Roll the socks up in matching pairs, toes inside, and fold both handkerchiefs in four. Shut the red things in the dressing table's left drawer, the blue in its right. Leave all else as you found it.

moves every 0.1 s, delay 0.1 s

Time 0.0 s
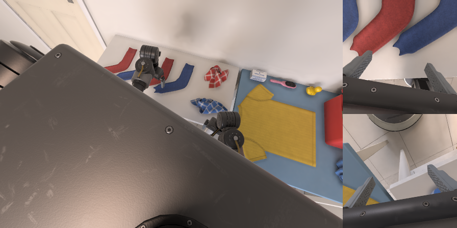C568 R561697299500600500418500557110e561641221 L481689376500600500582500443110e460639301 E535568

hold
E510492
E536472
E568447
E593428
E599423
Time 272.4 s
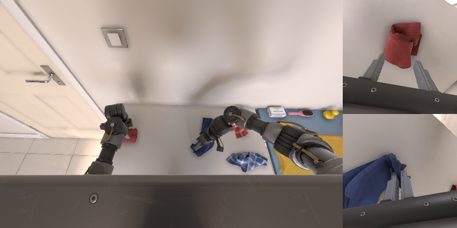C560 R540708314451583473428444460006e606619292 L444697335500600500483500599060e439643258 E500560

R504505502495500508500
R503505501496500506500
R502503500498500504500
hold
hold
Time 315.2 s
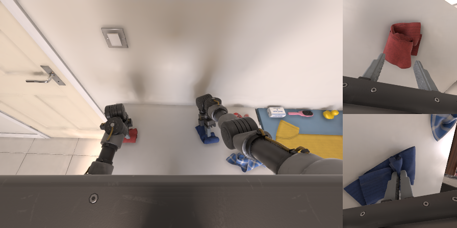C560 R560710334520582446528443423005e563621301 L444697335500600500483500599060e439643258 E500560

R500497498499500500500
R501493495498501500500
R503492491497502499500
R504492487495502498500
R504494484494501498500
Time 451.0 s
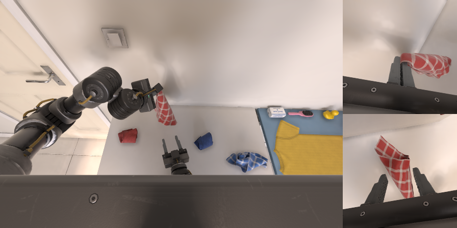C560 R503675317475517595403501474053e553636203 L490626352535560572532564430002e408605309 E500560

L499500500491490488500e495480513
L498501500491490488500e494481511
L498500500491490488500e494482509
L499500500492491488500e494483506
L500500500493492490500
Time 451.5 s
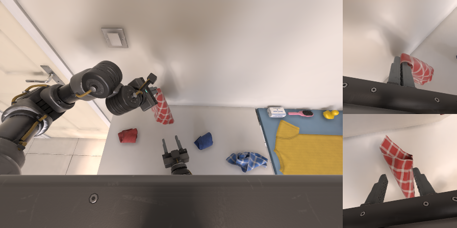C560 R503674317475518595403501474053e553636203 L489625352536563569557544430002e405596315 E500560

L500500500495494493500e496491504
L500499500497497497500
hold
hold
hold
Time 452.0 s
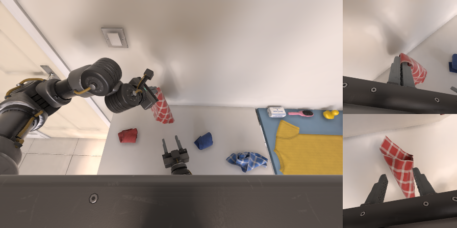C560 R503675317474518595403501474053e553636203 L489626352536565568561538431002e404593316 E500560

hold
hold
hold
hold
hold
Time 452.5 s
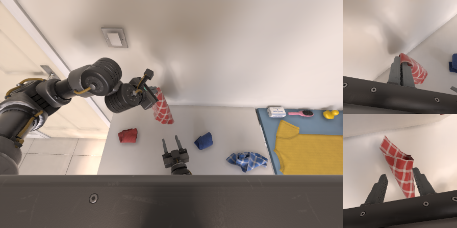C560 R503675317474518595403501474053e553636203 L489625352536565568561539431002e405593316 E500560

hold
R503500499499500500500 L494500501501502502500e488496497
R506501499498500500500 L488500503503505505500e479491494
R508502498497500500500 L480499505505508508500e473492488
R510502497496500500500 L476500506505510511500e471498484
R511502497495501499500 L475501507505511512500e472500482
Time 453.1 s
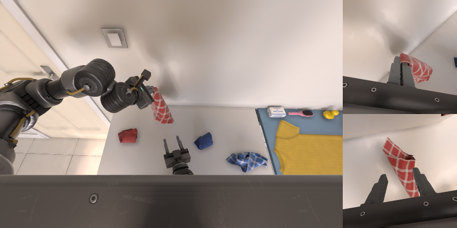C560 R505675316474521594403500474053e555636201 L483626354535565568551547428002e394590312 E500560

R512501497495501499500 L477500507506511512500
R512502497496500499500 L479500506506510512500
R512502497496500499500 L481500505506511512500
R512502498495500499500 L483501505506511512500
R512502498495500499497 L484501505506511512500
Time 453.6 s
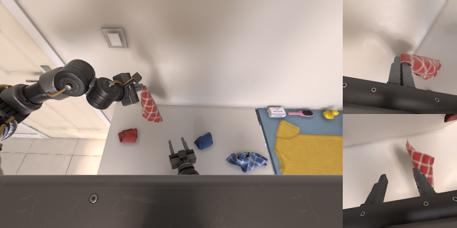C560 R512676315476529592403499475053e559635199 L471626358534565567524563426002e383589304 E500560

R512501498496500499500 L485501504506510512500
R511502498496501500500 L486501504506510512500
R512502498495501500500 L488501504506511512500
R512502498495500499500 L489501504506511512500
R512502498495500499500 L490501503506511512500
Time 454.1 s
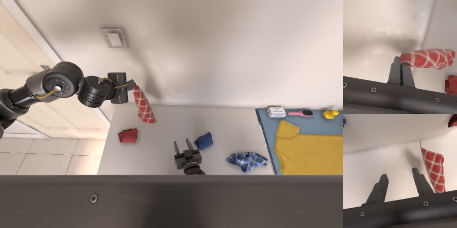C560 R518677314476537590403498475050e562634197 L464627360533565568494573432002e377588300 E500560

R512502498496500499500 L492501502506510512500
R511502498496500499500 L492501502506510512500
R511502498495500499497 L493502502506511512500
R512501499495501499497 L494502502506511512500
R512502499495501500500 L495501502506510512500
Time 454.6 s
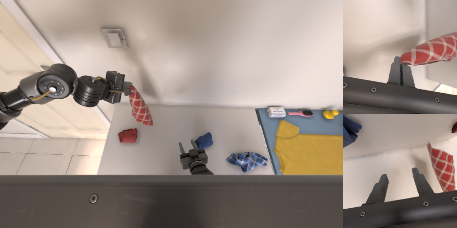C560 R524678313477546586403498476049e565634196 L459628361532565569465576445002e374588297 E500560

R512502499496500500500 L496501502506510512500
R512502498496500499500 L497502502506511512500
R512501499495500499500 L498502501506511512500
R512501499495500499500 L498502500506511512500
R512502499496501499500 L498502500506510512500
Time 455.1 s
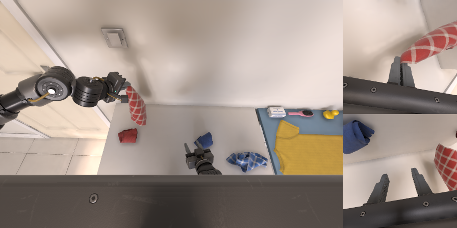C560 R531679312478554581403497476047e570634196 L457629362531564570437569465002e373588295 E500560

R511502498496501499500 L499502501506510512500
R511502498495500499500 L500503501505511512500
R512502499495500499497 L501503500505511512500e499497501
R512502499495500500500 L504504499505511512500
R512502499495500500500 L507507498505511513500
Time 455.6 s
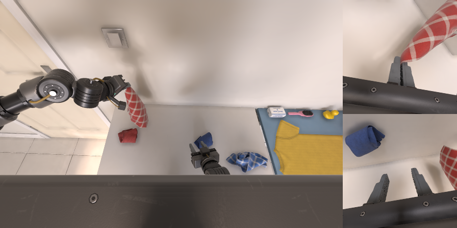C560 R537680311480560577403496477047e574635197 L457630362531564570419557483002e373588295 E500560

R512502499495500499500 L511510498504511513500
R512501499496500499500 L514511497504511512500
R512502498495500499500 L516512497504511512500
R512502498494500498500 L517514496504511512500
R512502499494500498500 L518514495504511512500
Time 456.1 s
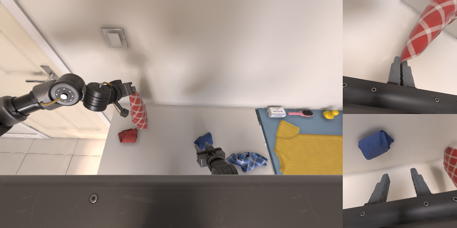C560 R544681310481568571403496478044e579635198 L465637361530566569407535507002e379592298 E500560

R512502500494500498500 L518514495504512513500
R512502500494500499500 L517513495504512513500
R511502499495500499500 L515512494504511512500
R511502499495500499500 L515512490503512511500
R512502499494500498500 L515512487503512512500
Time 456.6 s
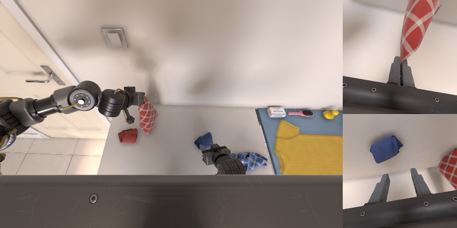C560 R550683310483575563402496478044e585636202 L474644357530568567405512530002e385597301 E500560

R512501500494500498500 L515512485503512512500
R512502500494500498500 L515513483502512512500
R512502500494500499500 L515513482502512512500
R512502501494500499500 L515512481503512512500
R512502501494500499500 L515513479502512512500
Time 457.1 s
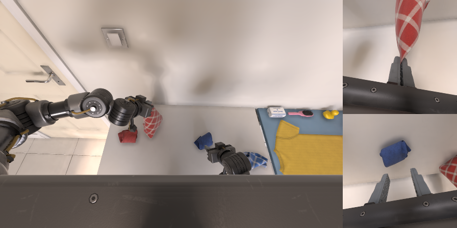C560 R556683310485582555402496479044e593636207 L482650348529571564414489550002e392600304 E500560

R511502500494500498500 L515514479502512512500
R511501500494500498500 L515515481502512512500
R511501500494500499500 L514516482502512512500
R511502501494499499500 L514517483502511511500
R512503501494499499500 L514518483501510510500
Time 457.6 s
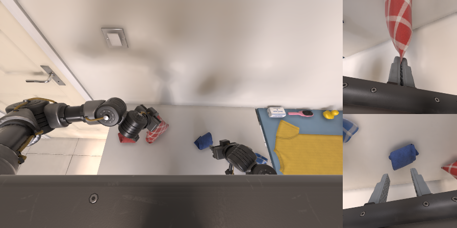C560 R562684310487587547402497479044e600637216 L489657339527574561430472565002e402603308 E500560

R511503501494500498500 L514518484500509510500
R511503500494500498500 L514519484500509510500
R511502500494500499500e508502532 L514520484500509509500
R511502501493500499500e514499537 L514521484500510509500
R511503502493500499500e522494539 L514522484500510510500
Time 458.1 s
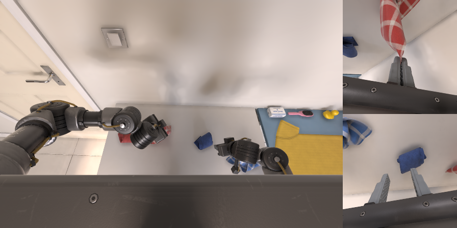C560 R569685311490592537402498479044e604638231 L497669330523579557450459577002e414608310 E500560

R511503502493499499500e529489539 L514522485501509510500
R511503501494499499500e536482538 L514524483501509510500
R512502500494500498500e537478537 L513522485500509509500
R511502499494500499500e528481530 L511519487500508507500
R508501500495500499500e516488521 L507513491500505505500
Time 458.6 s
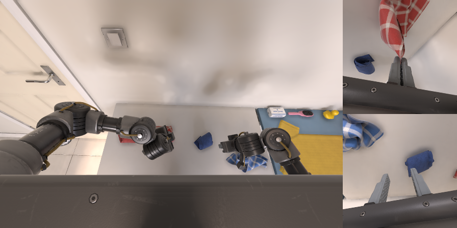C560 R574686311493596528402499480044e620629248 L503679322519581555470452582002e426611311 E500560

Re507494510 L503507495500503503500
R500500500
hold
hold
hold
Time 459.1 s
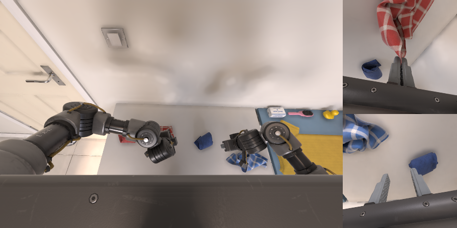C560 R576686311493597525402499480044e622628251 L505682320518582555475450583002e429612310 E500560

L501500500
L504501497500500501500
L507503493500501501500
L512506488500502502500
L515507487500502503500
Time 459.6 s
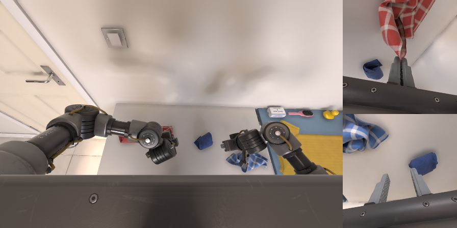C560 R576686311493597525402499479044e622628251 L507683319518582554476450583002e432614308 E500560

L517509485500502503500
L516510485500503503500
L515511485500503503500
L514512486500502503500
L514512487500502503500
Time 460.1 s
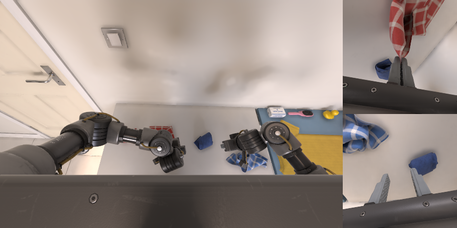C560 R576686311493597525402498479044e622628251 L515688311516583553483449584002e443619303 E500560

L514512487500503503500
L513513488499503503500
L512514488499503503500
L512515489499503503500
L512516489499504503500
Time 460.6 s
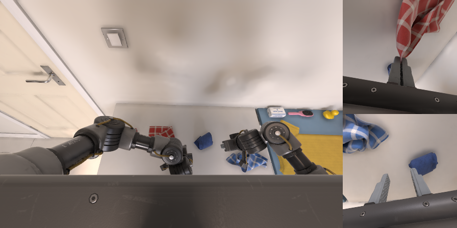C560 R575686311493597525402498479044e622628251 L522696304514584552490449585002e454621300 E500560

L511517490499504503500
L511518490499504503500
L510519490499504503500
L509519491499504503500
L507516492499503502500
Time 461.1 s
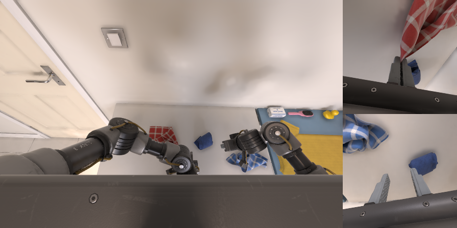C560 R575686311493597525402498480044e622628251 L528705299512586550499450586002e465620297 E500560

L505511494499502502500
L502506497
L501502499
hold
hold
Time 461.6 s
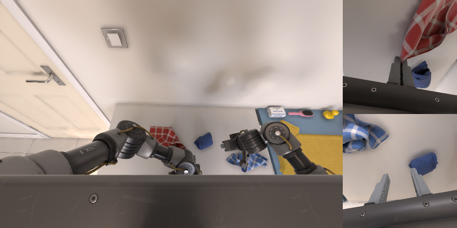C560 R576686311493597525402498480044e622628251 L530710297511586549502450587002e468621296 E500560

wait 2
L500501500
L500503499501500499500
L501505499502500499500
L501505499503501500500e501503496
L501504498503501500500e499504495
L500504498502500499500e499503496
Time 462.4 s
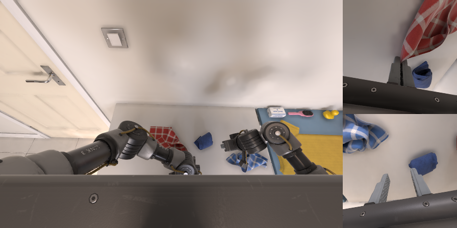C560 R575686311493597525402498479044e622628251 L530711297512585552503448585002e468621294 E500560

hold
hold
hold
L500500500500500500507
hold
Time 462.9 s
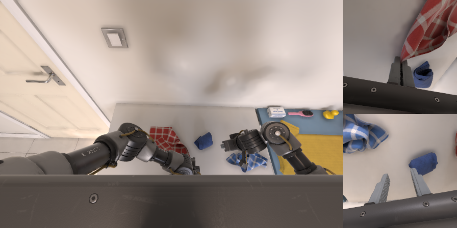C560 R576686311493597525402498480044e622628251 L531712296513584553502447585002e468622294 E500560

hold
hold
L500499499500500500508
L500498500
L499498500
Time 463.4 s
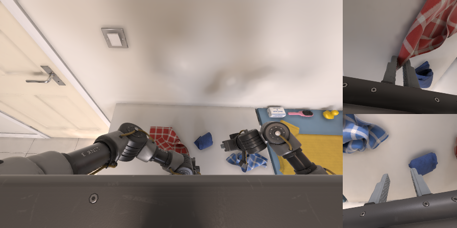C560 R576686311493597525402498479044e622628251 L531712296513584553502447585016e468622294 E500560

L499498500
hold
hold
L500499500500500500503
L500496495499499500500
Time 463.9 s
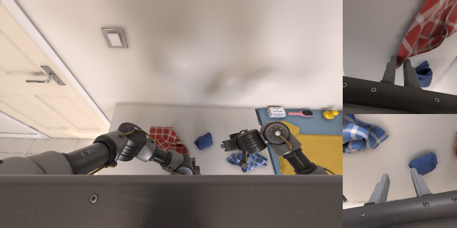C560 R575686311493597525402498479044e622628251 L530711296513584553502447585017e468622294 E500560

L499492489497498500500
L498487487495497500500
L497483490494495499500
L493482497493493498500
L488481504493492498503
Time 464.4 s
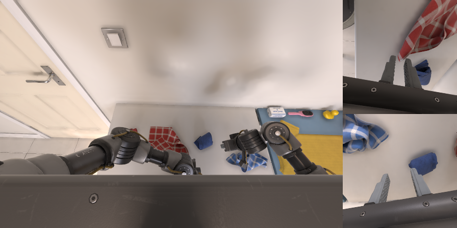C560 R575686311493597525402498479044e622628251 L529704292510588545495455589019e460626291 E500560

L482480509492491498500
L478481512492491498500
L475483513493491498500
L475486513493491498503
L475490513494491498500e482518462
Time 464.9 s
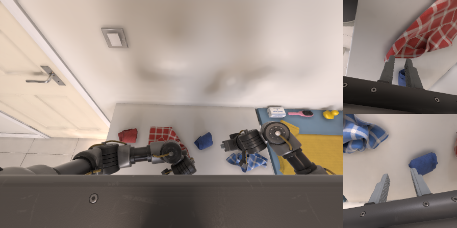C560 R576686311493597525402498480044e622628251 L517694298508594532477470592025e445636279 E500560

L476493512494491499500e489517460
L476496511494491500500e496514460
L476497511495491500504e500511463
L476497511495491500500e504509467
L476497511495491500500e510506470
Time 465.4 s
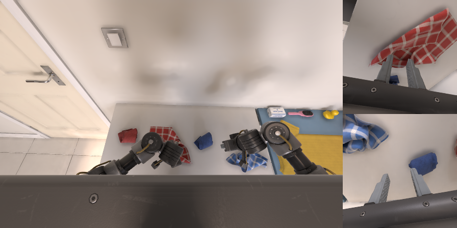C560 R576686311493597525402498479044e622628251 L505692304505597524463479591029e443642259 E500560

L476497511495491500500e514504474
L475498511496491500504e514503478
L475498511496491500500e516501481
L474498511495490500500e518500485
L474498511495490499500
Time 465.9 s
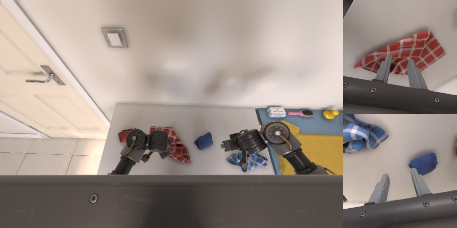C560 R576686311493597525402498479044e622628251 L490691311502599514446489584033e451644247 E500560

L476499511495491499500
L485499507497495500500
L495499502499498501503e496501499
L499499501500499501504e489502498
L491500504499497500500
